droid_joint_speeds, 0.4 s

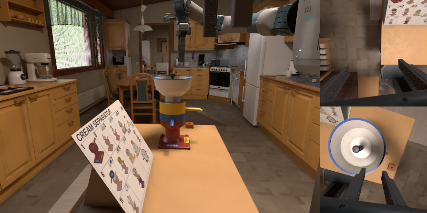R joints 102 71 -88 115 -81 100 -135, 500 -425 428, 1 0 -100, -1 -100 0, 42. L joints 105 54 -84 107 -76 105 -125, 553 320 494, 0 0 -100, 0 -100 0, 128. Torso joints 813. Base. Camera 674 667 449, -5 -97 -24, -100 6 -1

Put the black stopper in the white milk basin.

[0.00, 0.48, 0.10, 0.09, -0.01, 0.13, -0.38, 0.37, 0.00, 0.00, 0.00, 0.00, 0.00, 0.00, 0.00, 0.00, 0.000, 0.000, 0.000, 0.000]
